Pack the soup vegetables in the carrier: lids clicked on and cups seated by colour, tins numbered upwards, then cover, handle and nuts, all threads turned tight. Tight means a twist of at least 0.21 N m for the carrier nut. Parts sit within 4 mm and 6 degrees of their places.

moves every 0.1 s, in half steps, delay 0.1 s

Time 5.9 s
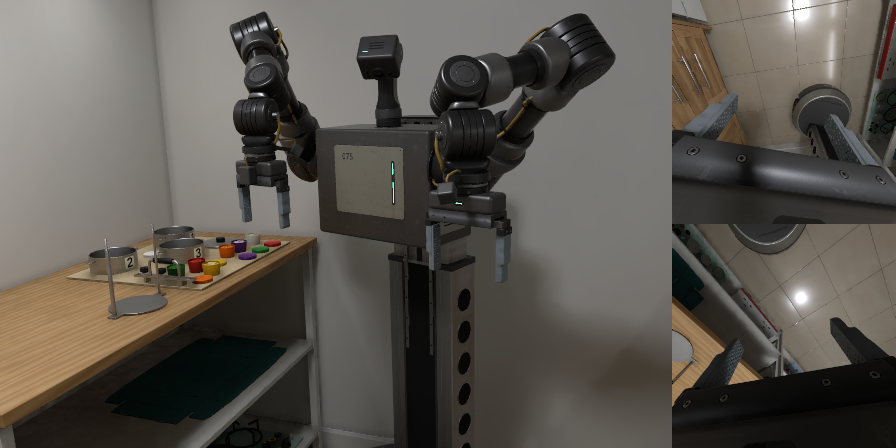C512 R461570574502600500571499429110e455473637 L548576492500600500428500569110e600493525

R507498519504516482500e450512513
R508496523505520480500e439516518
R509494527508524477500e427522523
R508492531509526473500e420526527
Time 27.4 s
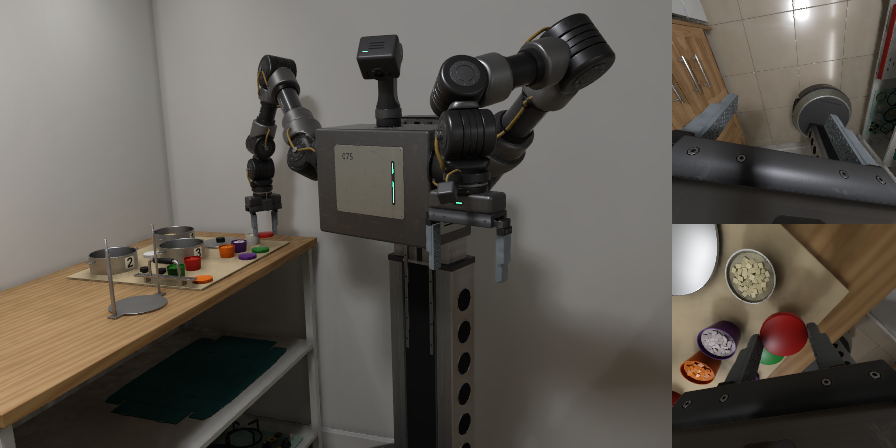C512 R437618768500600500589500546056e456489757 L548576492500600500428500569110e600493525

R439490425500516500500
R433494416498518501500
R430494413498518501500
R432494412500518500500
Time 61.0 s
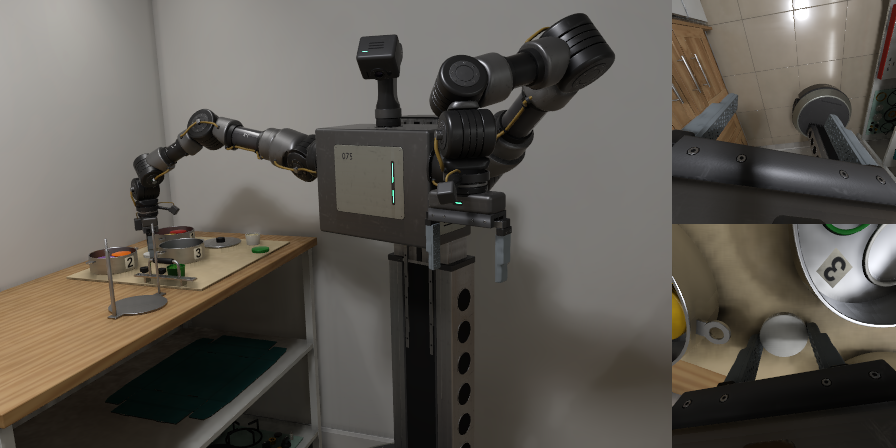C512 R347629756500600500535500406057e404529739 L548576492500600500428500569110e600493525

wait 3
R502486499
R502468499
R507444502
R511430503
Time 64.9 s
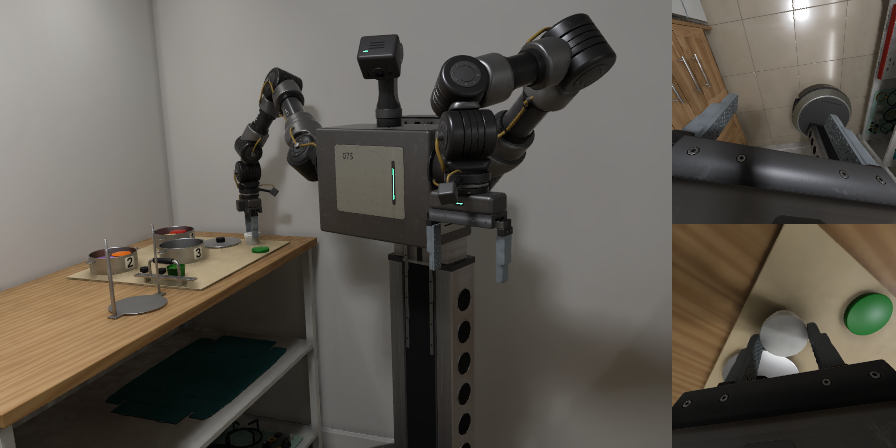C512 R425622782499600500540501408056e459501767 L549576491500600500428500569110e600493525

hold
hold
R500502500
R498486499
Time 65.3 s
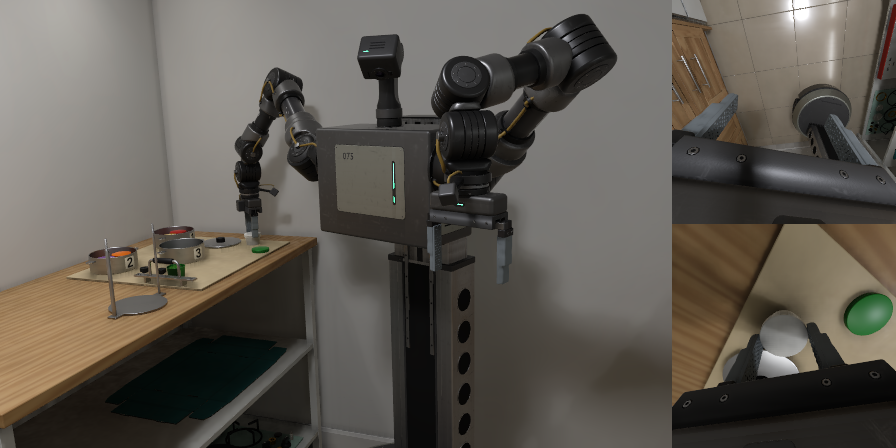C512 R425622782499600500540501408056e459501767 L549577491500600500428500569110e600493525

R490470492500496500500
R480456480500494500500
R461456461500488500500
R442462445500482500500
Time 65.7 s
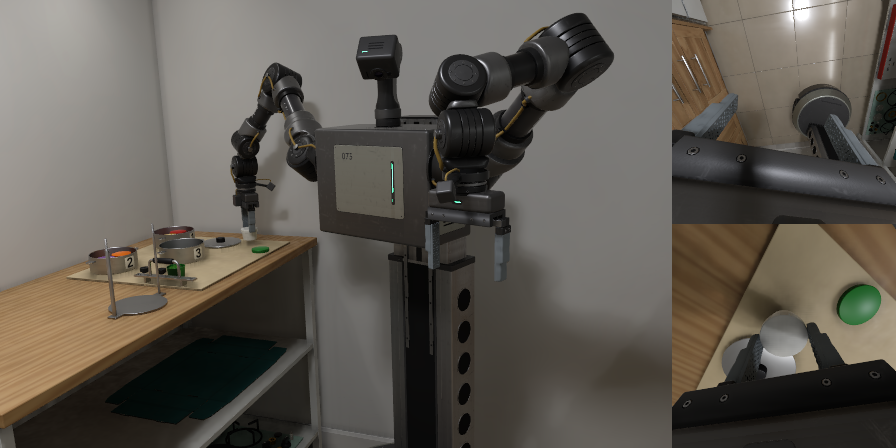C512 R422616780500600500543500410056e460497764 L548576492500600500428500569110e600493525

R425470435500478500500
R418470432500476500500
R420472430500476500500
R421474428500476500500
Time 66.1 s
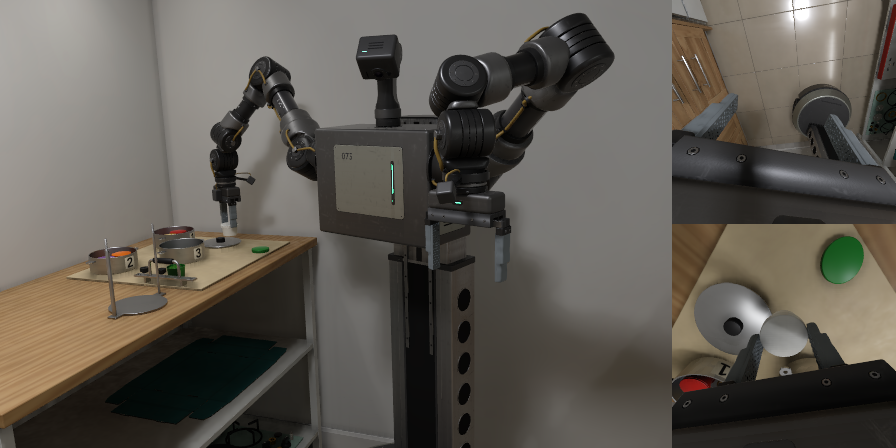C512 R407609766500600500557500418056e451492758 L548576492500600500428500569110e600493525

R419480426500476500500
R417486427498476501500
R417492427498476501500e437508463
R415496427500476500500
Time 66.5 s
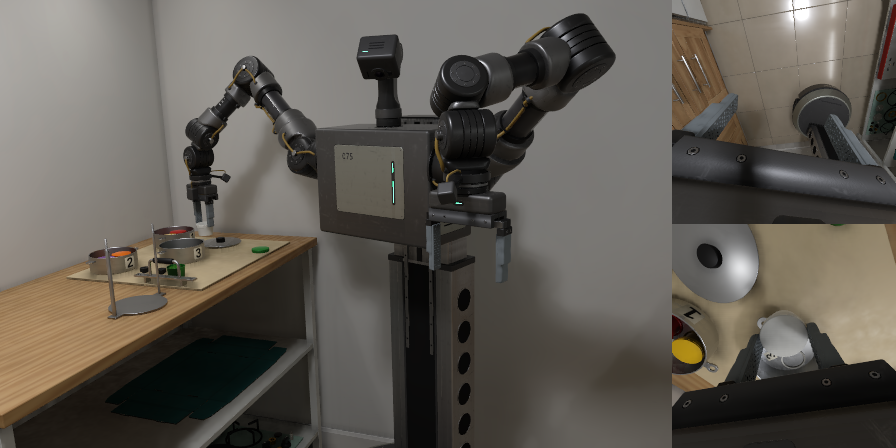C512 R390605751500600500571500429056e439492751 L548576492500600500428500569110e600493525

R422498429500476500500
R429498436501480502500
R446500452499484502500
R465500468498490501500
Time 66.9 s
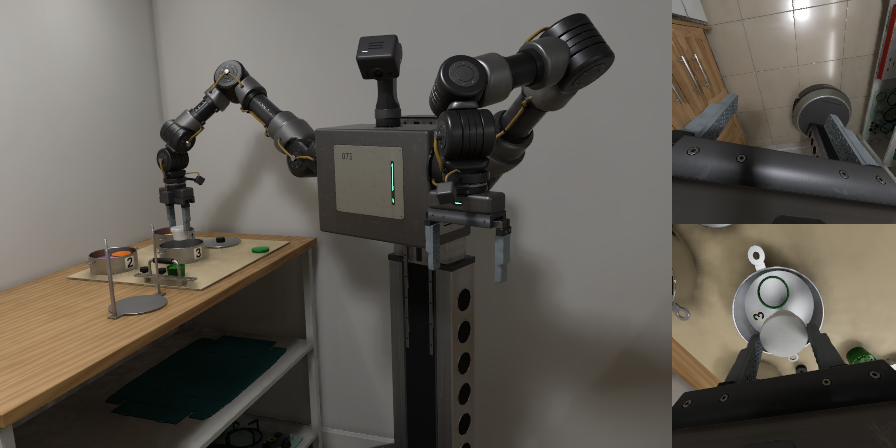C512 R374605737500600501581500441056e426495743 L548576492500600500428500569110e600493525

R484500486500494500500
hold
hold
hold
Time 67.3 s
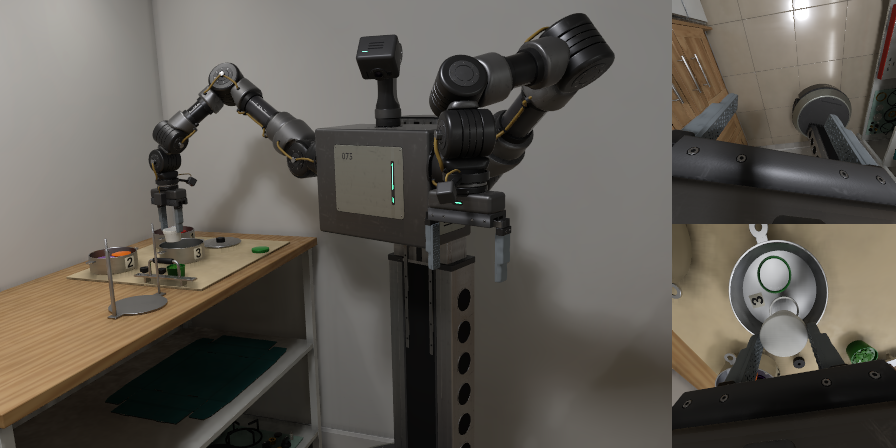C512 R371605734500600500583500444056e422497741 L548576492500600500428500569110e600493525

hold
hold
R500512500
R500528500498500501500
R500550500
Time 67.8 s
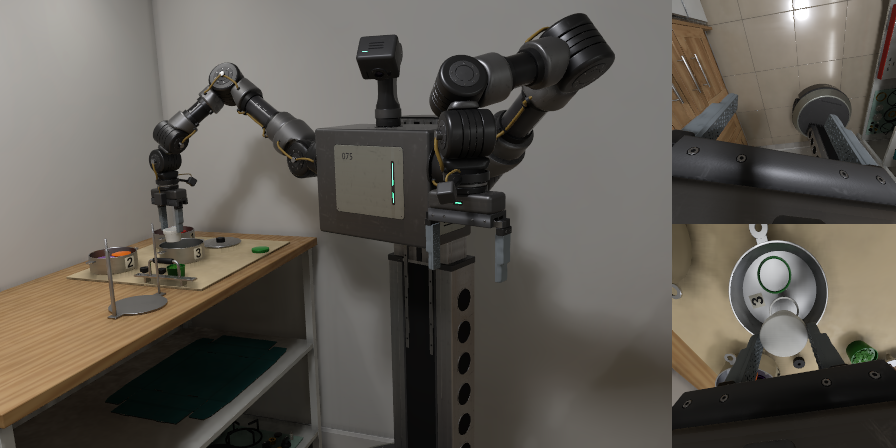C512 R371606734500600500583500444056e422497741 L548576492500600500428500569110e600493525

R500562500
R500556500
R500540500
R500526500
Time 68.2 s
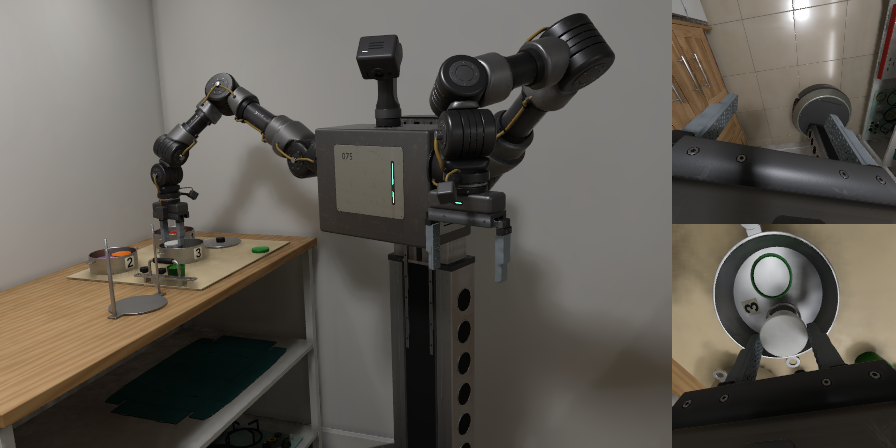C512 R371617734500600499583500444056e418505743 L548576492500600500428500569110e600493525

R502518499
R502508499
hold
hold
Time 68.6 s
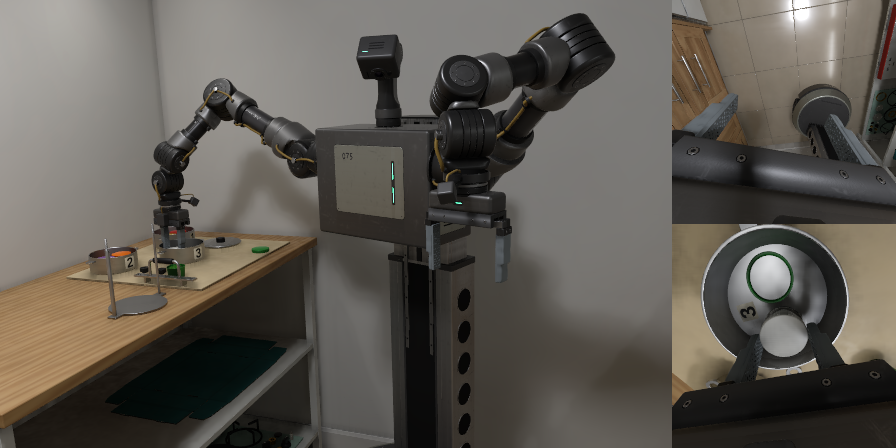C512 R371621734500600500583500444056e417508744 L548576492500600500428500569110e600493525

R500502500500500500510
R500502500500500500509
hold
hold
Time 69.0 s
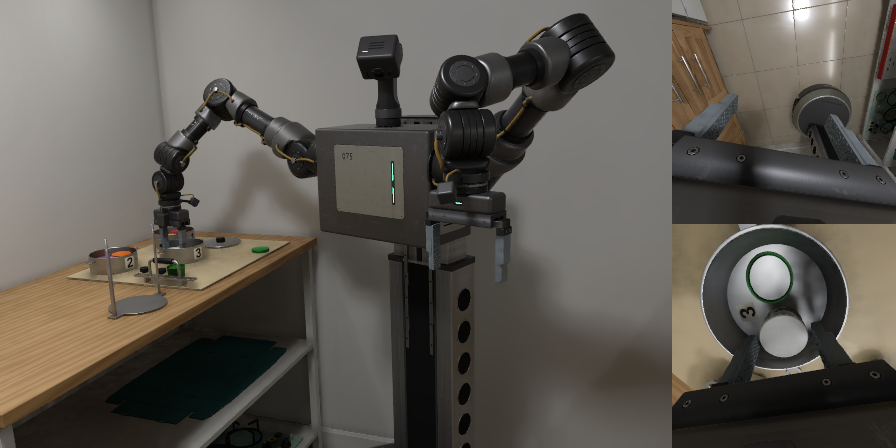C512 R371621734500600500583500444066e417508744 L548576492500600500428500569110e600493525

R500492500e500490492
R500478500
R505462503
R514452505
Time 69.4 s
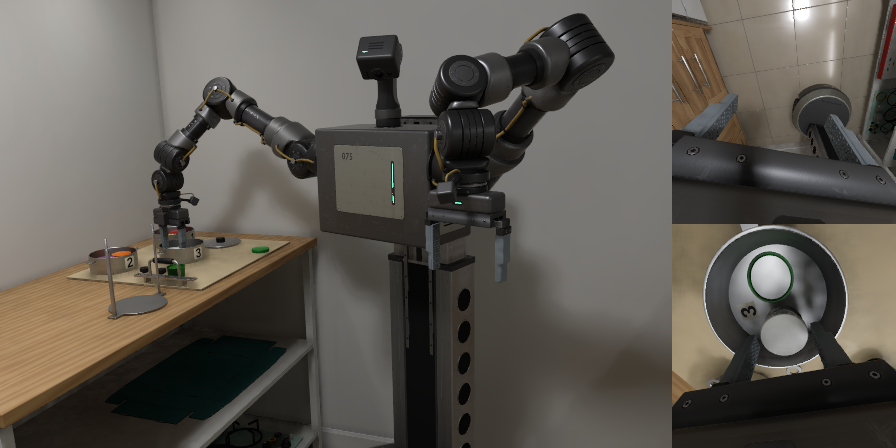C512 R371619734500600500583500444065e417506743 L548576492500600500428500569110e600493525

R532456510500502500500
R556472518
R577488527499502498503
R593498533499504498500
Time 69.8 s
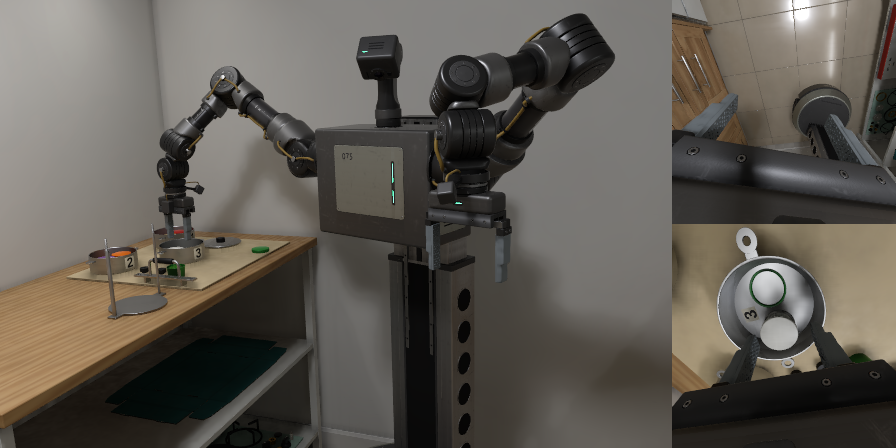C512 R377611736499600500583500444065e424498744 L548576492500600500428500569110e600493525

R600502536
R602504535500504500500
R602508535e559476520
R600514534500502500500
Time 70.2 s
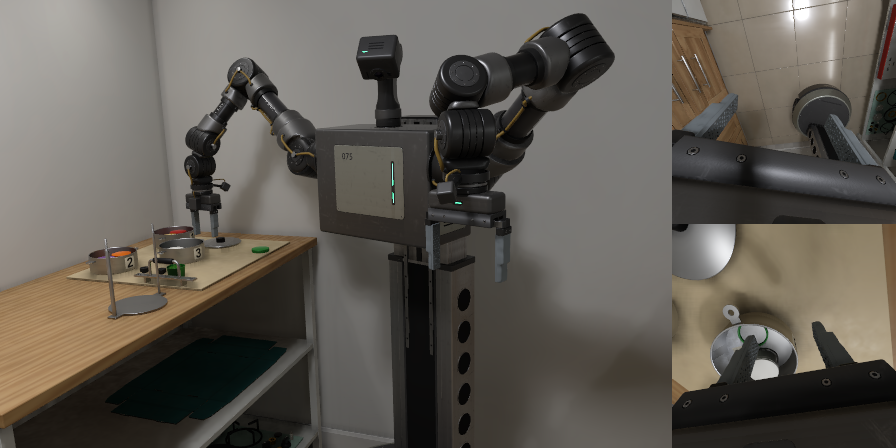C512 R397611743500600500581500441068e437493750 L548576492500600500428500569110e600493525

R600518534500504500500
R598522534
R596524535499502498500
R587526531499502498500
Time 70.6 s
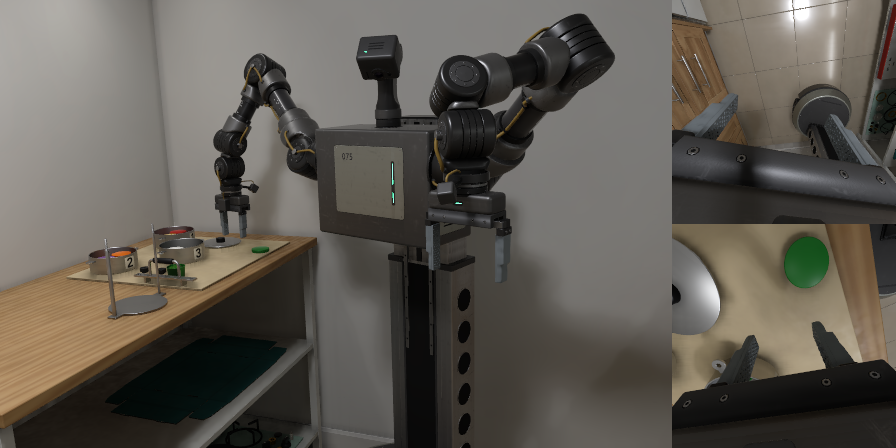C512 R418615750499600500580500440068e449490755 L548576492500600500428500569110e600493525

R573522524
R550516516
R529508509
R512502505500502500500
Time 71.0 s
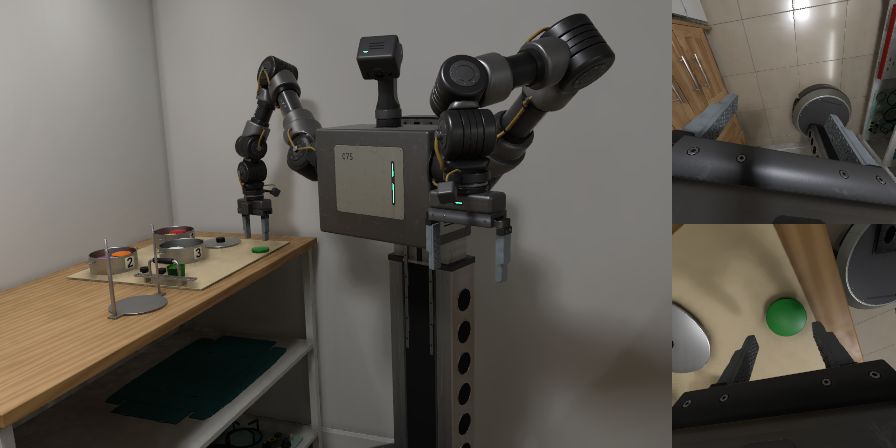C512 R433620755500600499579500439068e457492760 L548576492500600500428500569110e600493525

hold
hold
hold
R498508501502504499500
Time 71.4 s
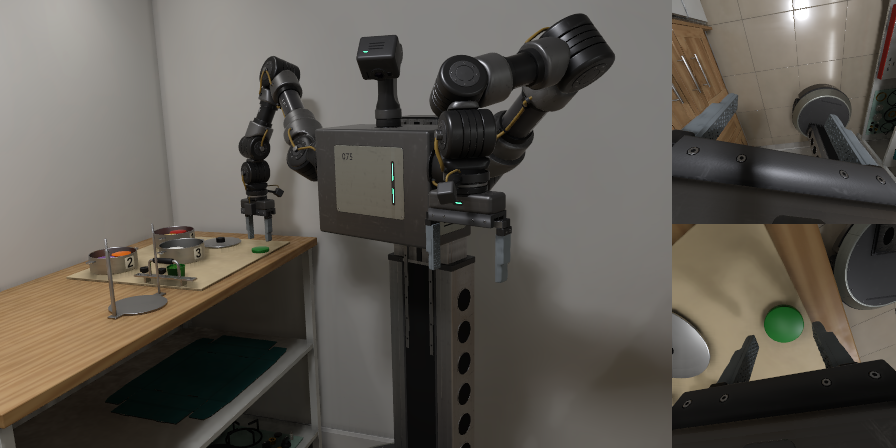C512 R435620756500600499579500438068e458492760 L548576492500600500428500569110e600493525

R498516501502506499500
R500528500501508498500
R499534498501508498500
R500532500500506500500
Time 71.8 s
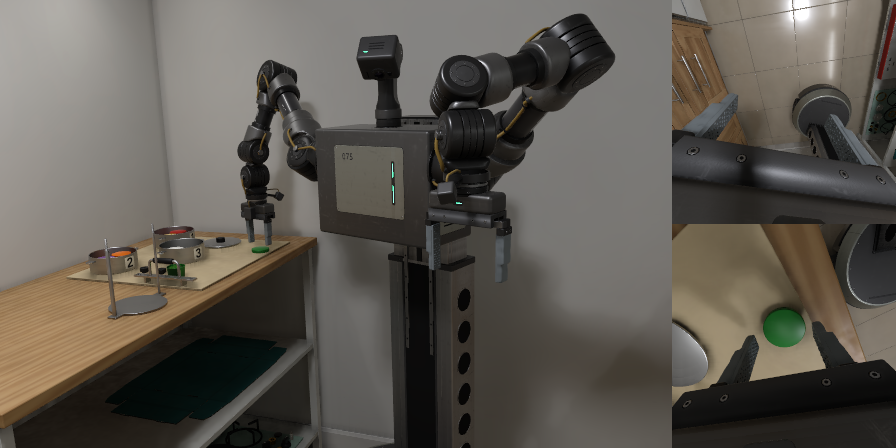C512 R435624756501600500576500435068e456494761 L548576492500600500428500569110e600493525

R500522500
R500512500
R502506499
R500504500
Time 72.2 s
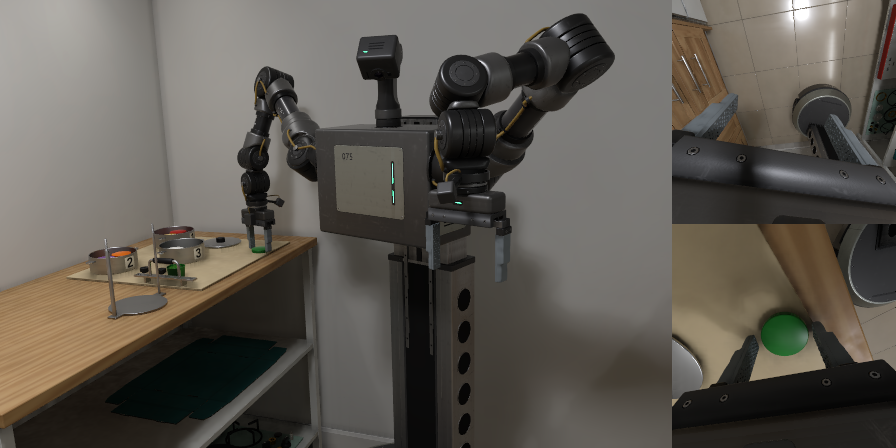C512 R434628756500600500575500433068e453499763 L548576492500600500428500569110e600493525

hold
hold
R500500500500500500477
hold
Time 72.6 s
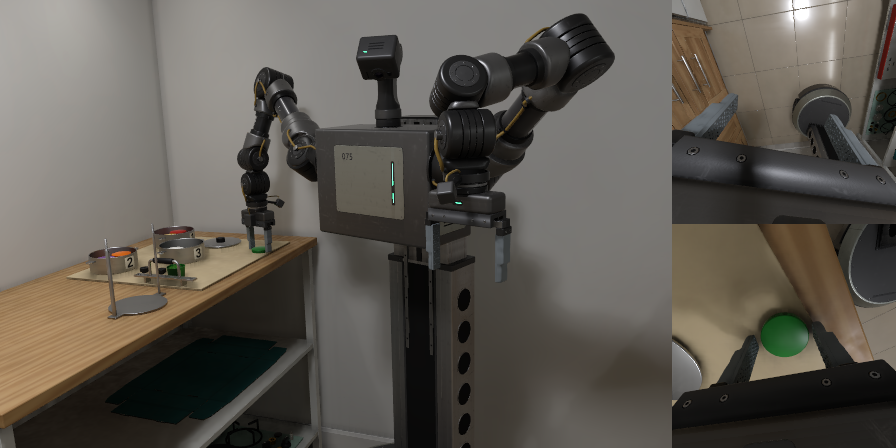C512 R434629756500600500575500434068e453499764 L548576492500600500428500569110e600493525

hold
hold
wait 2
R498486499
R491470496
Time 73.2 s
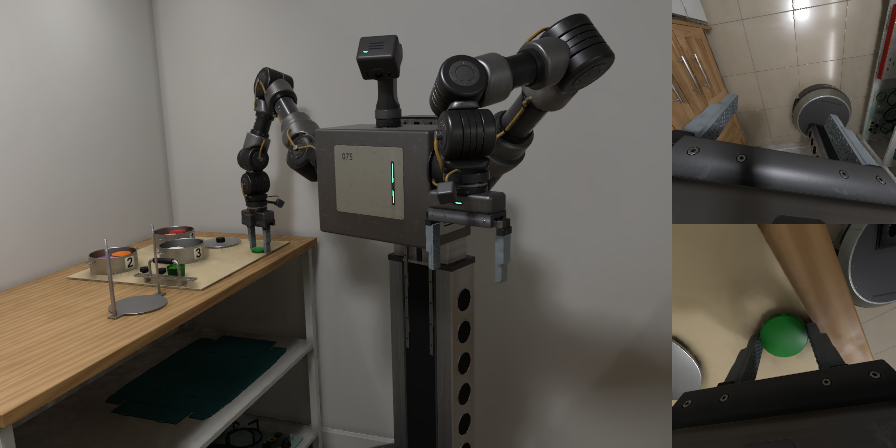C512 R434629756500600500575500434057e453500764 L548576492500600500428500569110e600493525

R472456489
R456454481
R456462481
R468476488
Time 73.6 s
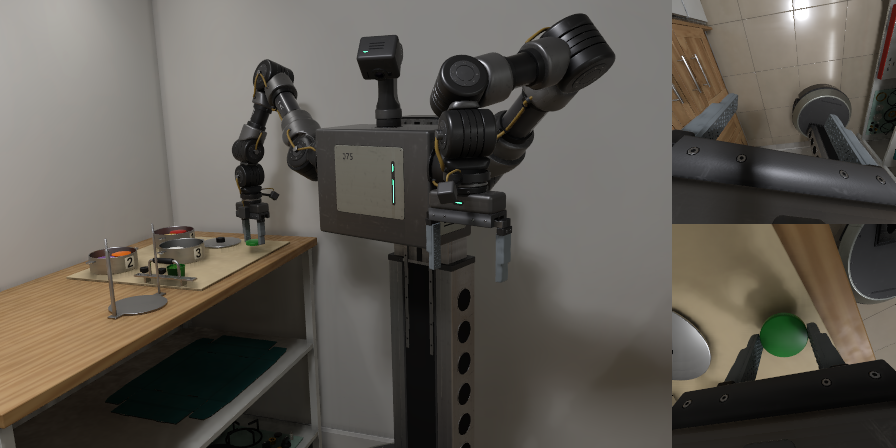C512 R429621754500600500575500434057e453493759 L548576492500600500428500569110e600493525

R482488494
hold
hold
hold
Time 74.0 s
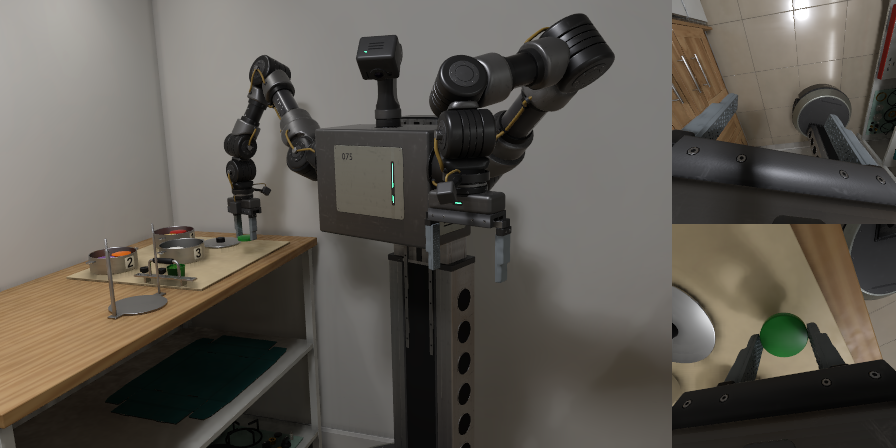C512 R425618752500600500575500433057e451491757 L548576492500600500428500569110e600493525

B500500501
B500500510
B500500526
R499498498 L504500499 B500500545
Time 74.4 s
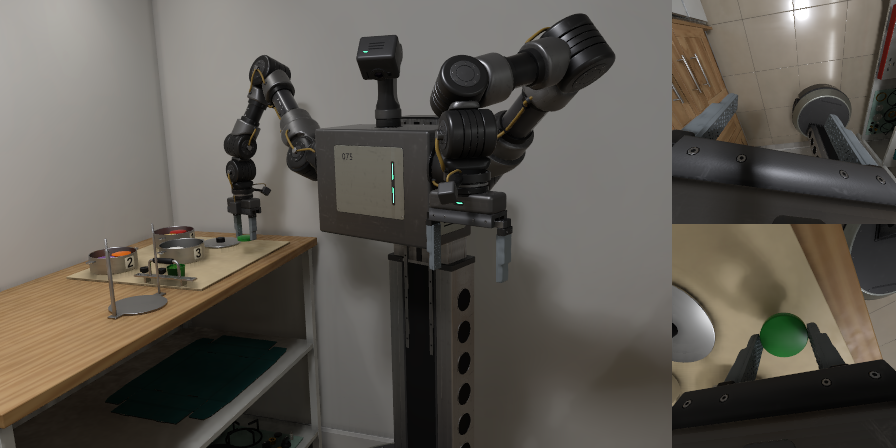C512 R424618751500600500575500434057e451491756 L549576492500600500427500569110e601493525

B500500558
R499498496 L504502499 B500500565
B500500564
B500500557
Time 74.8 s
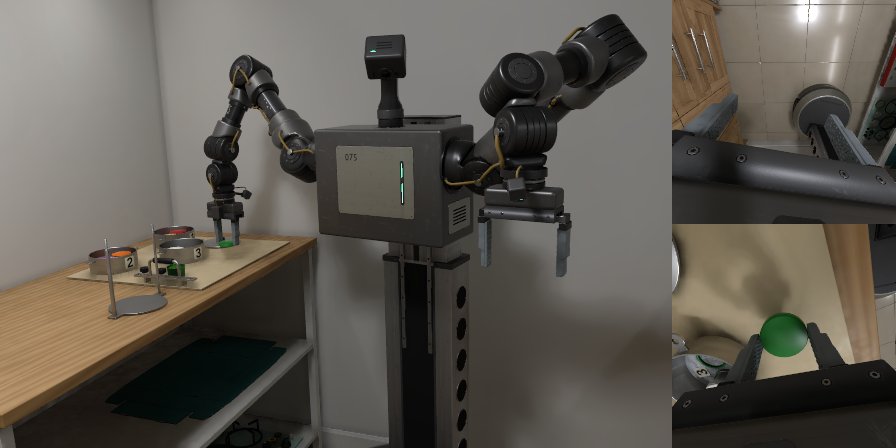C512 R410617732500600500584500446057e436491741 L575576495500600500418500557110e620493536

B500500543
R501500502 B500500527
R501500502
R501500504 L496498499
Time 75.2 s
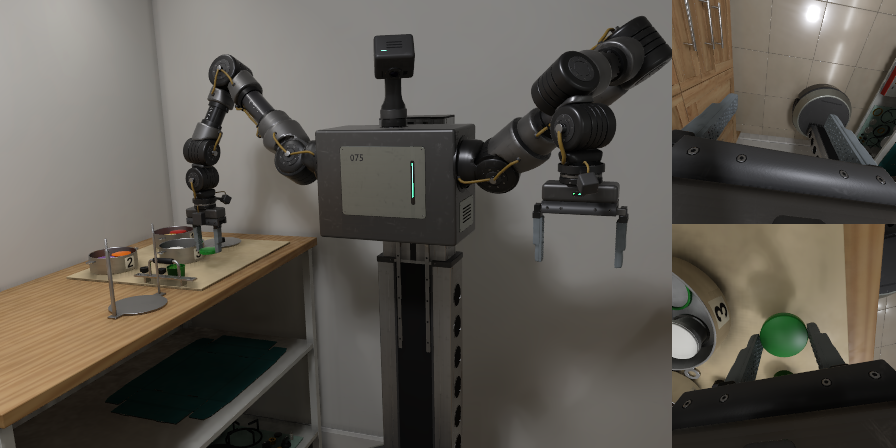C512 R401617714500600500591500458057e425491726 L596576501500600500411500545110e636493548

hold
hold
hold
L502502499
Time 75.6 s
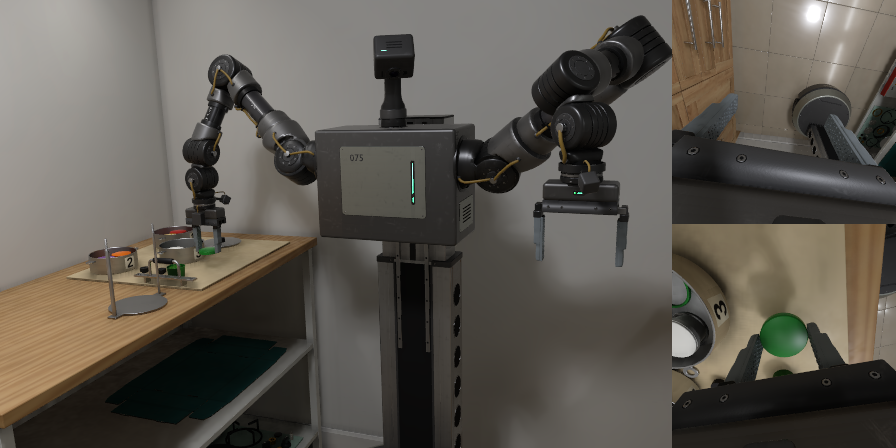C512 R401617714500600500591500458057e426491726 L595576501500600500411500545110e635493548

hold
hold
hold
R494498491
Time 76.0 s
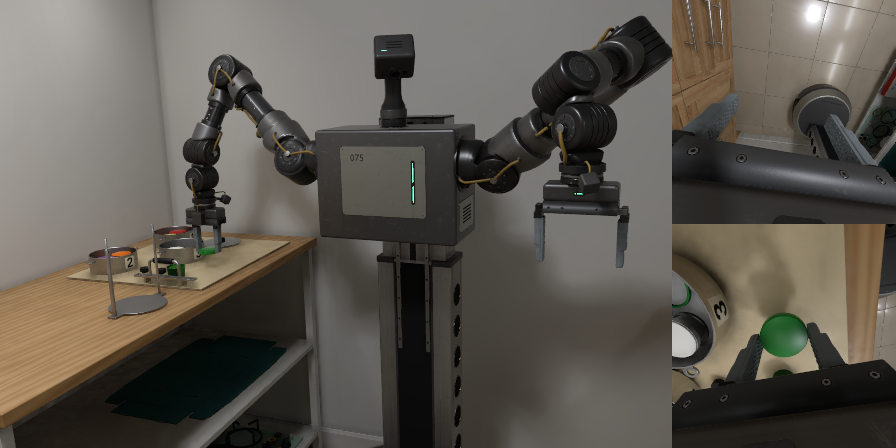C512 R401617714500600500591500458057e426491726 L596576501500600500411500545110e635493548

R484496479
R471492462
R459488447500502500500
R449486433
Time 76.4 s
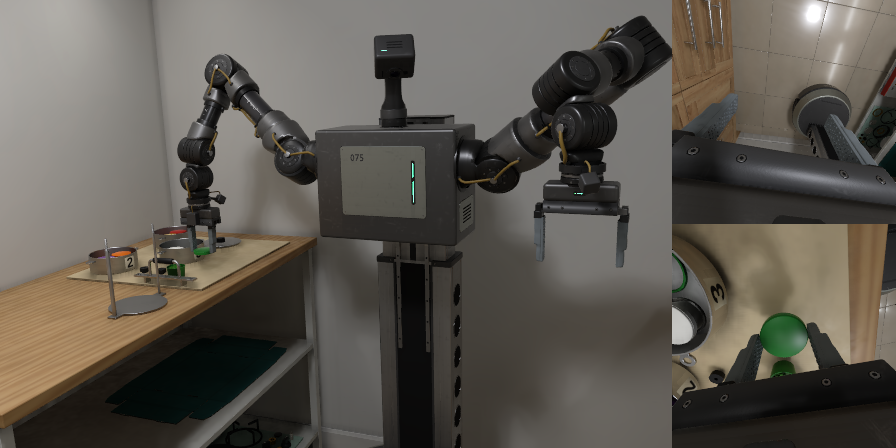C512 R397616708500600500591500458057e423491724 L596576501500600500411500545110e635493548

R443486426
R446486429
R452486436
R466490455498502501500
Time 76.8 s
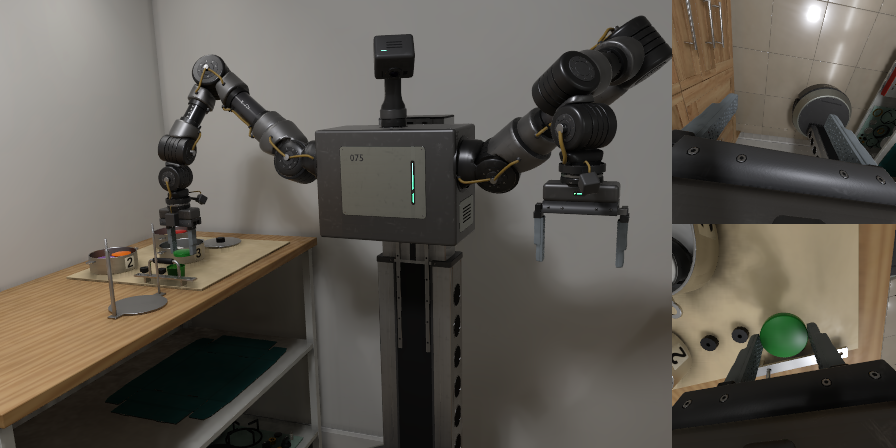C512 R386613694501600500591500457057e416492716 L596576501500600500411500545110e635493548

R478494471
R490496486
hold
R500500500
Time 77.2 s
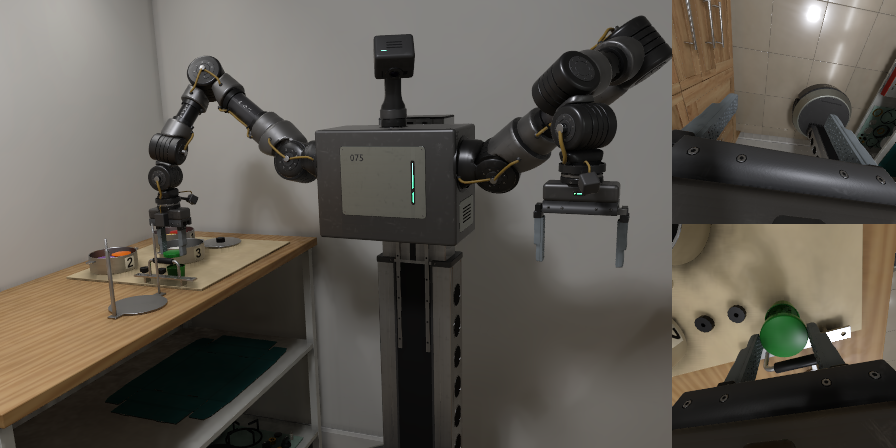C512 R382612688500600500590499457057e412493713 L596576501500600500411500545110e635493548

hold
R500502500
R501516504
R502530506
R502538506
R499538504
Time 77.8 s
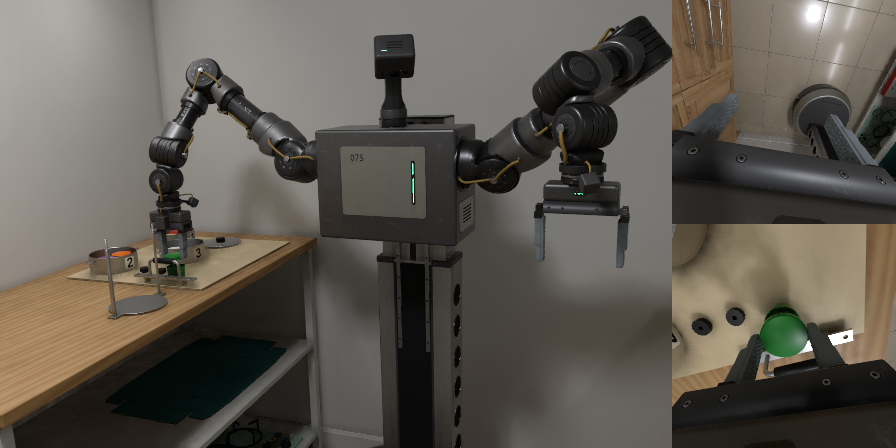C512 R382615689500600500590499457057e411495714 L596576501500600500411500545110e635493548

R501532504
R501526502
R500520500
R500518500
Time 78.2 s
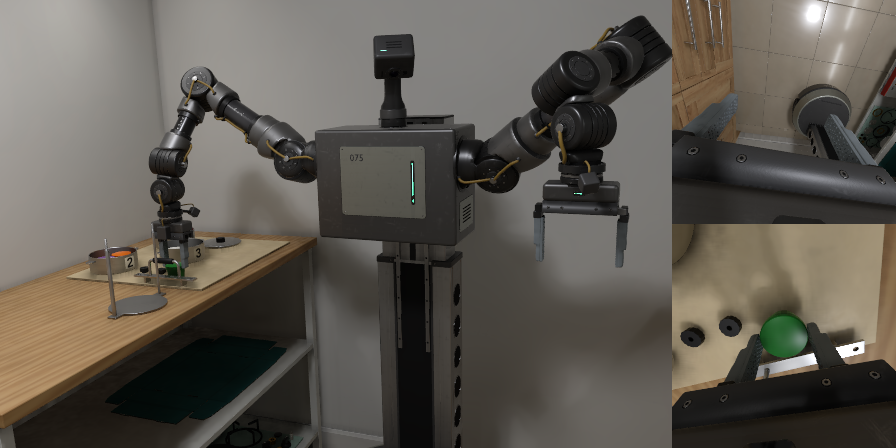C512 R382622690500600500590499457057e407500714 L596576501500600500411500545110e635493548

R500518500500500500500
hold
hold
hold
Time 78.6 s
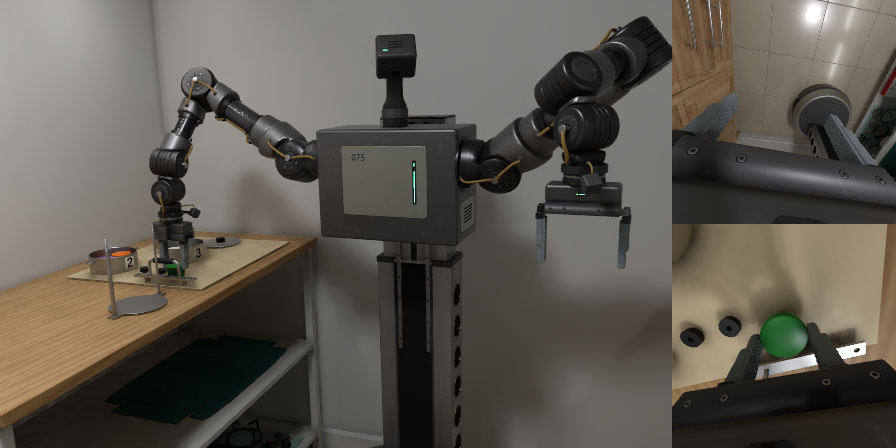C512 R382622690500600500590500457057e407500714 L596577501500600500411500545110e635493548

R501504502
R500486508
R498462532502502499500
R497440559
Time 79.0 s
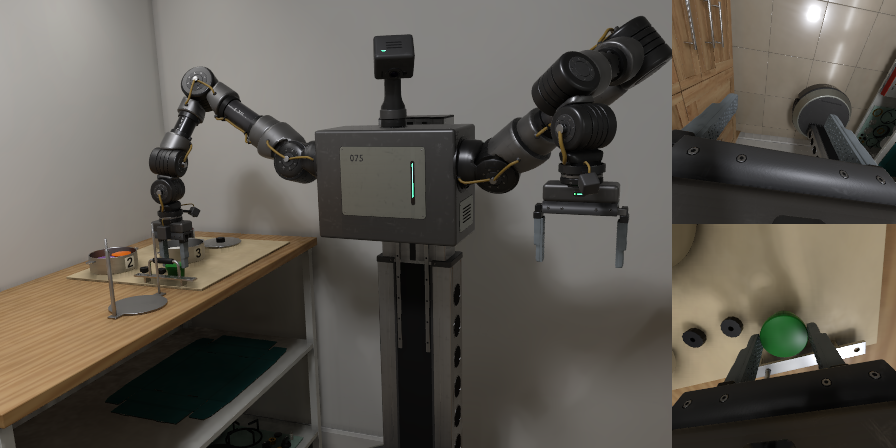C512 R382621691500600500590500457057e408499715 L595576501500600500411500545110e635493548

R499436583501502502500
R499442598500504500500
R493456607500504500500
R490470614500504500500
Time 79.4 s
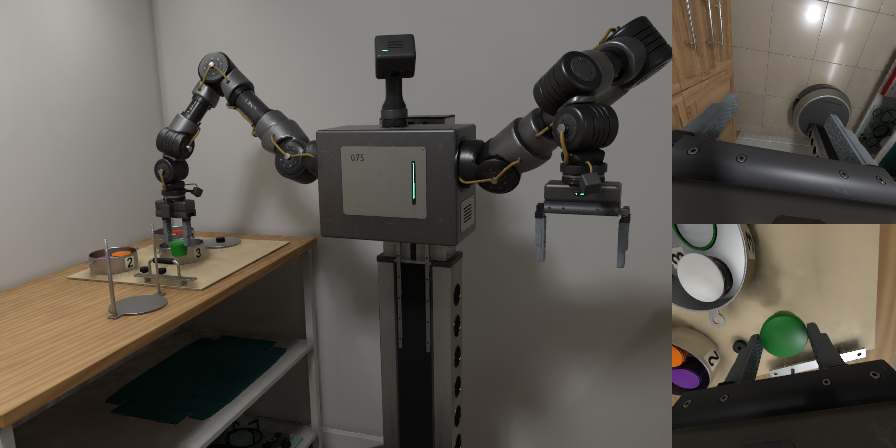C512 R382608708500600500589500454057e419490719 L596576501500600500411500545110e635493548

R491484616500504500500
R493492617502504499500e514508523
R494498611502504499500e506514521
R493500601500504500500e503518520
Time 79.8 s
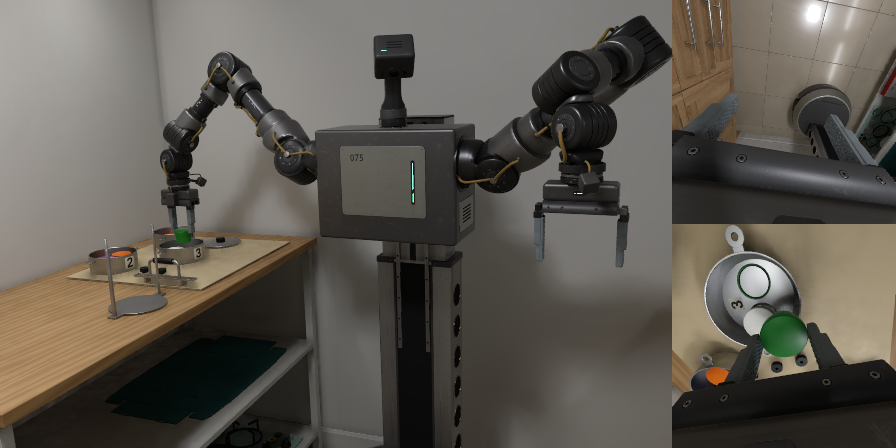C512 R380605733500600500588500452057e426489725 L596576501500600500411500545110e635493548

R495500576
R497500550502502501500
R500498525
hold
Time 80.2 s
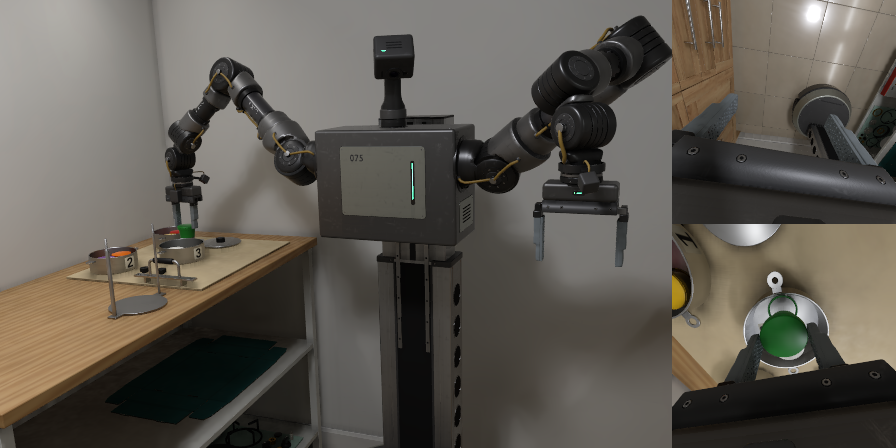C512 R379605747500600500587500450057e426492728 L595576501500600500411500545110e635493548

R500498500
hold
hold
R500514500498500499500
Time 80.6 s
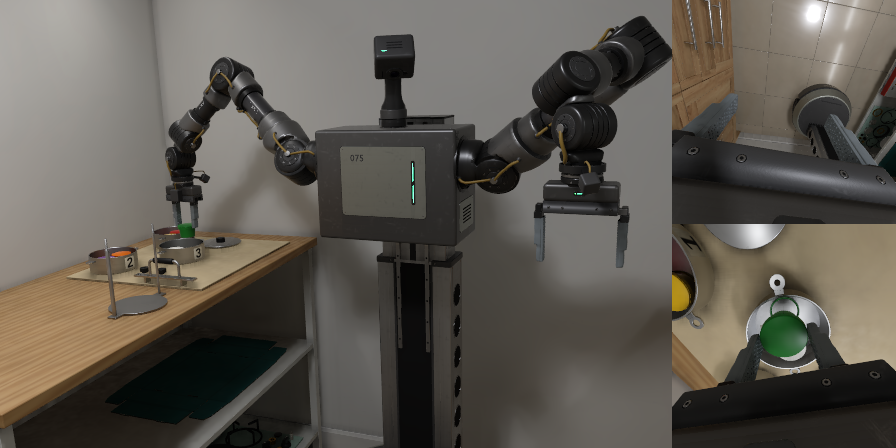C512 R379605747499600501587501450057e426492728 L596576501500600500411500545110e635493548

R501530498
R499550498
R499560498
R500556500
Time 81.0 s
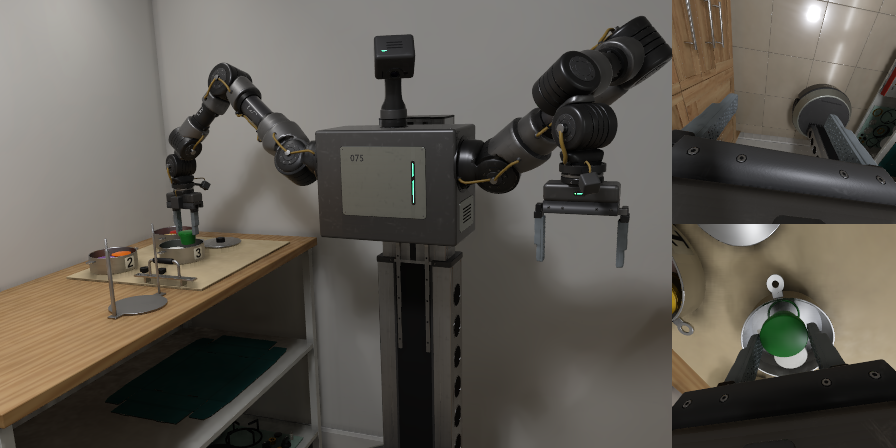C512 R379612747500600500587500450057e424496730 L596576501500600500411500545110e635493548

R500540500
R500526500
R502518499
R500510500
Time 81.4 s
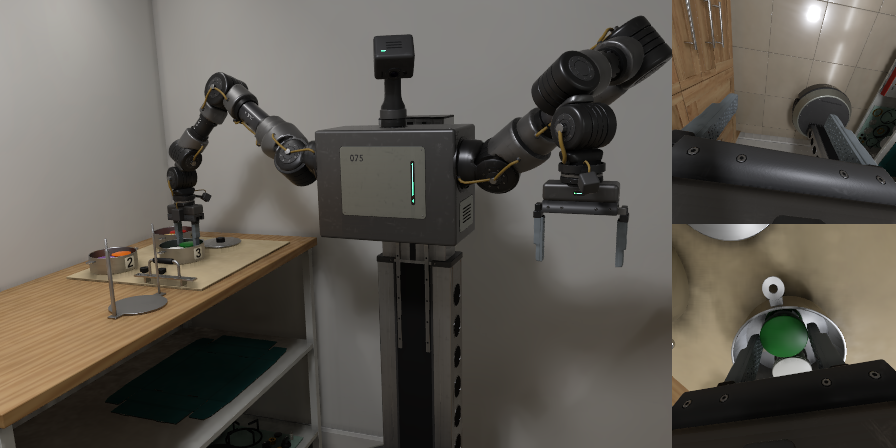C512 R379620747500600500587500450057e421503732 L596576501500600500411500545110e635493548

hold
hold
hold
R498500501
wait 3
R500502500500500500510
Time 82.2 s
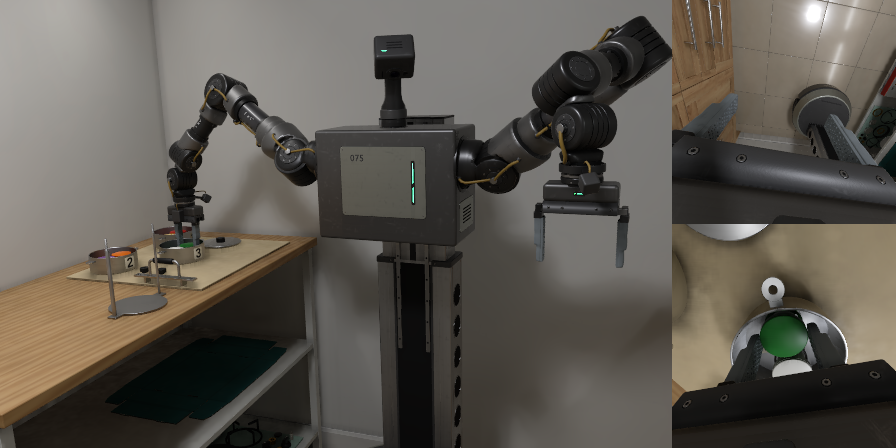C512 R379621747500600500587500450057e421503732 L596576501500600500411500545110e635493548

R500502500500500500508
hold
hold
R500498500
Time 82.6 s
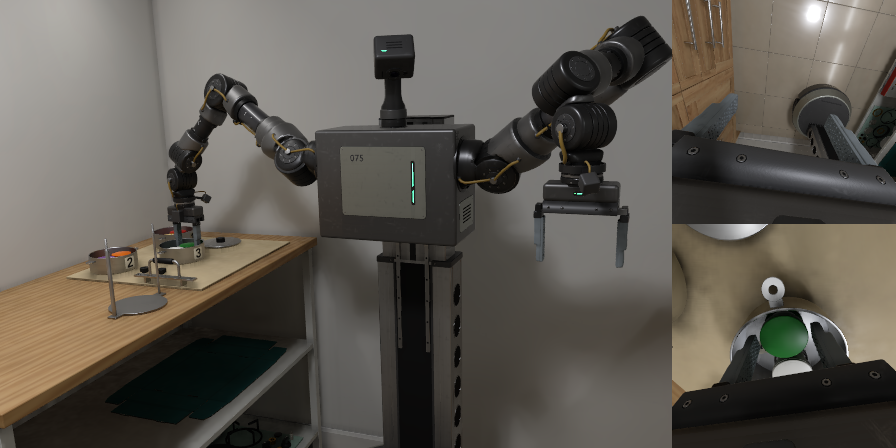C512 R379621747500600500587500450065e421504732 L596576501500600500411500545110e635493548

R502488499
R500474500
R500458508
R497446521500496500500
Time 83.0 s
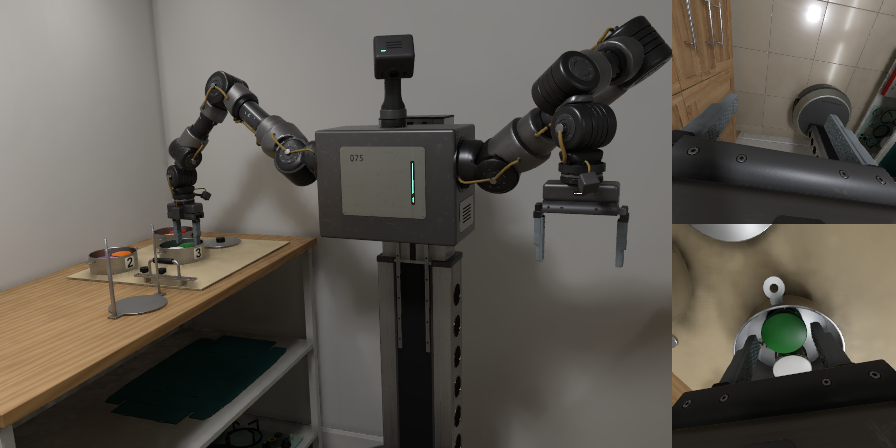C512 R379618747500600500587500450065e421502732 L596576501500600500411500545110e635493548

R493452551500490500500
R488468582499484498460
R484480603498480501460
R481486610500478500460
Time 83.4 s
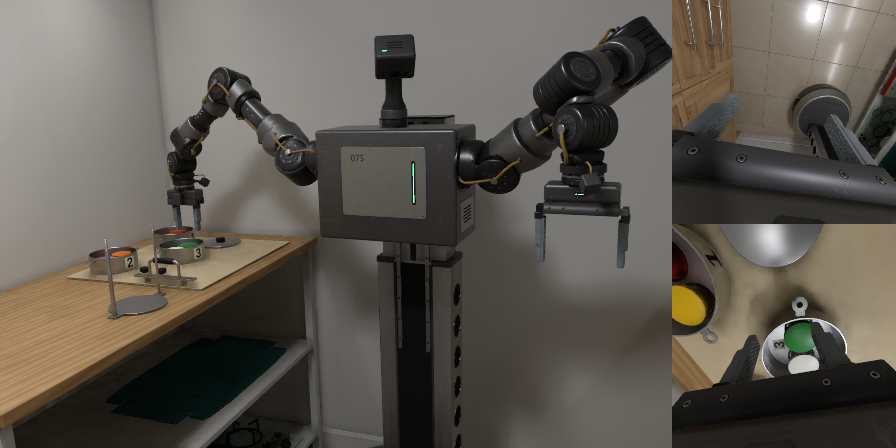C512 R377609759501600499591499458065e423499731 L596576501500600500411500545110e635493548

R483486610500480500463
R485486601500480500500
R488486582501484502500
R490490558502488501500
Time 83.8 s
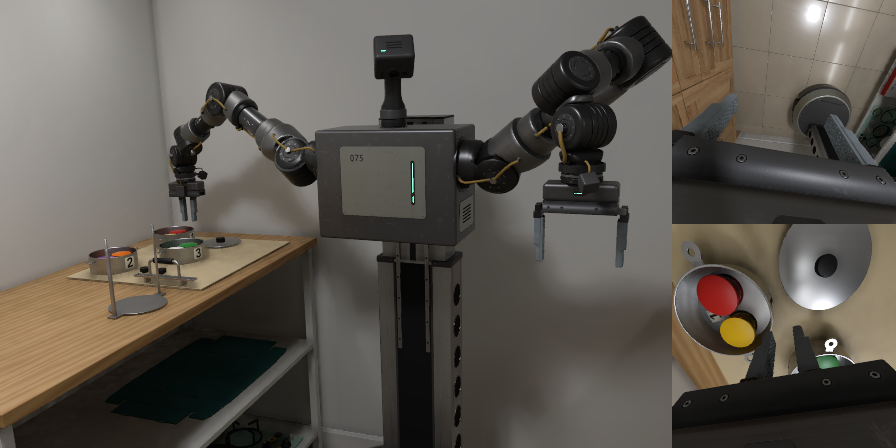C512 R374606781501600499596499472024e420508736 L596576501500600500411500545110e635493548

R494496533
hold
hold
hold
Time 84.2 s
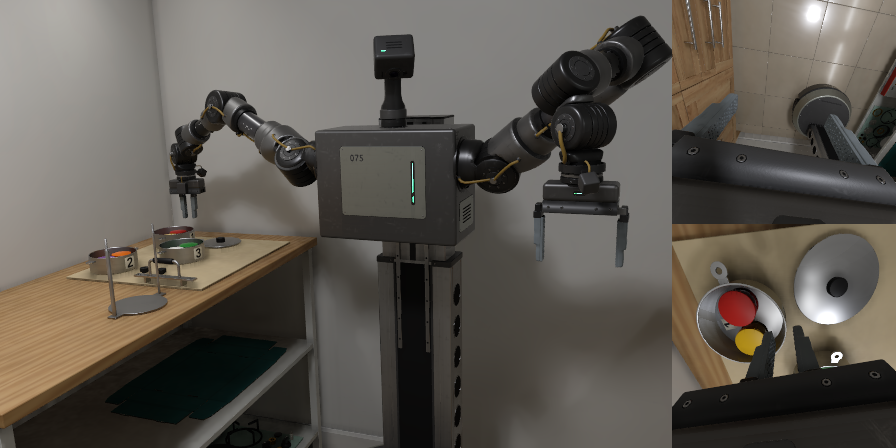C512 R373605787500600499597499475024e419514737 L596576501500600500411500545110e635493548

R500510500
R501524502
R501546502500498500500
R501560502
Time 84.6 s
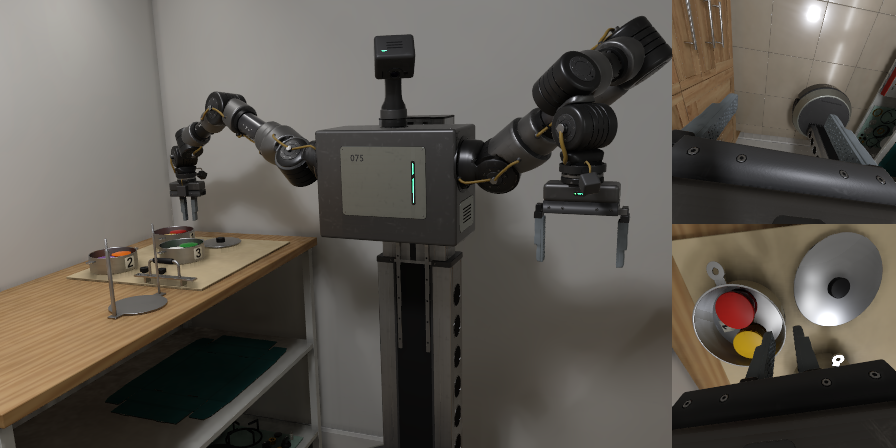C512 R373608787500600500597500475024e419515738 L596576501500600500411500545110e635493548

R500566500
R500564500
R502546499
R502530499
